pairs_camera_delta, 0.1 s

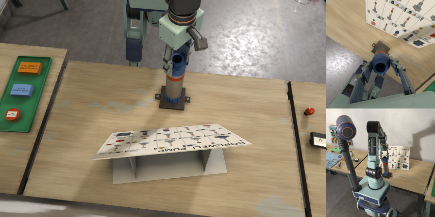R 41 -139 649, -1 40 92, -70 65 -29, 59. Base. Camera 784, 1 -40 -92

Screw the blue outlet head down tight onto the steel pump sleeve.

position x=+0 y=+0 z=-1 rotation rx=+0.1 ry=+10.5 rz=+24.9 grip=-5 | base forward=+0 left=+0 turn_left=+0.0
